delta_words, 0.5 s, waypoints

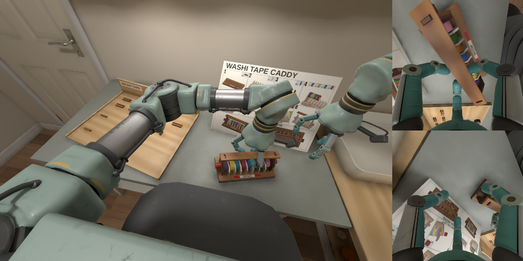R 384 402 290, -6 100 -1, -100 -6 -7, 80, tips 0 -28 147, 50 29 147, -50 29 147. L 183 460 275, -2 100 -3, 11 -3 -99, 32, tips 0 28 133, 19 -11 132, -19 -12 132. Base. Head 12 50. Camera 547, 0 76 65, 100 0 0

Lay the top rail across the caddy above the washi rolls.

R right 0 open 1i500500500m500500500 L left 1 up 2 tipright 1 close 15t500494497i500504499m501505499 B500500500
